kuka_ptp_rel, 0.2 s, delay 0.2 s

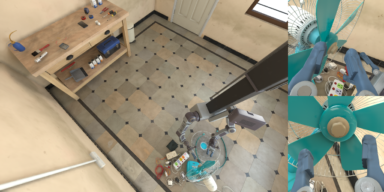R joints 34 26 69 54 -76 11 8, 466 -174 329, 96 25 13, 0 -47 88, 72. L joints 48 19 69 74 -56 2 66, 454 -27 407, 71 -69 15, -70 -71 9, 27. Torso joints 15. Base. Camera 237 -767 1884, -41 7 -91, 17 98 0

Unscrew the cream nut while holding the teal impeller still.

R: PTP_REL {A1 -1.12, A2 -0.44, A3 3.40, A4 -0.26, A5 1.54, A6 -1.86, A7 13.38}
R: GRIP(68.0)
L: PTP_REL {A1 0.64, A2 -1.19, A3 1.07, A4 -3.69, A5 1.50, A6 -1.32, A7 2.52}
L: GRIP(30.4)
